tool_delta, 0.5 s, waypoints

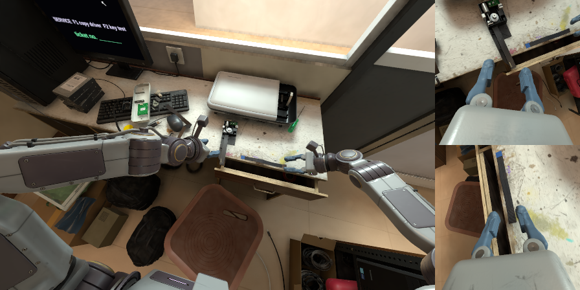R 276 537 193, -73 65 19, 26 1 96, 28. L -26 441 217, 46 78 42, 68 -1 -74, 44. Base. Camera 1326, 0 89 46, 100 0 0

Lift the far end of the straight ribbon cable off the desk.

R479504519501501497500 L499499502499501502500 B500500500
